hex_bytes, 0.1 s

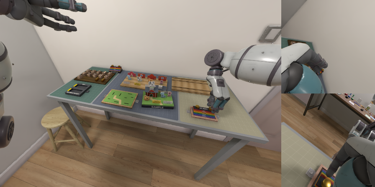R 390 406 400, 0 100 -1, -13 -1 -99, 16, tips 21 33 153, 23 83 155, 9 55 92. L -227 10 444, 72 21 66, 69 -33 -64, 119, tips 21 14 152, 30 -130 154, 6 -130 154. Base. Camera 456, 0 62 79, 100 0 0

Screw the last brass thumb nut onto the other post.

800800800800800800F198008178008067EE800800800800800800800800800800000800800800800800800800800800800800800
